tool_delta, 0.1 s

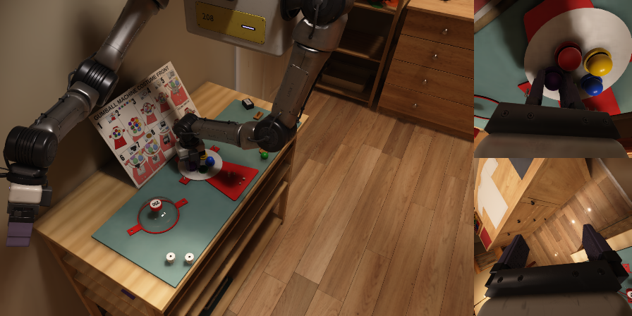R -440 627 444, -22 78 -59, -49 44 76, 94. L -163 960 973, 0 100 0, 92 0 39, 29. Base. Camera 999, 0 69 72, 100 0 0

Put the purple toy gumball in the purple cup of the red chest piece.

R500500500 L500500500500500500515
